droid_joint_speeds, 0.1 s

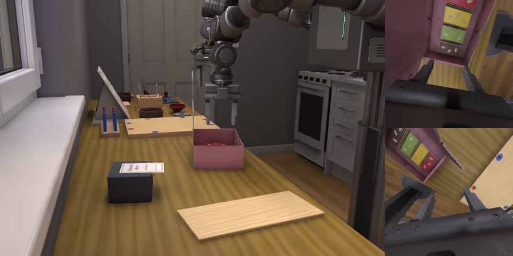R joints 108 25 -114 104 -70 11 -64, 520 -198 1041, 0 0 -100, 78 -63 0, 70. L joints 98 8 -116 92 -64 6 -102, 524 80 956, 1 0 -100, -99 11 -1, 70. Torso joints 815. Camera 741 1196 1206, -11 -97 -23, -99 11 0

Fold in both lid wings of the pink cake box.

[0.01, -0.18, -0.07, -0.33, 0.05, 0.13, -0.80, 0.37, 0.40, 0.33, 0.08, 0.08, -0.20, 0.36, -0.27, 0.37, 0.000]
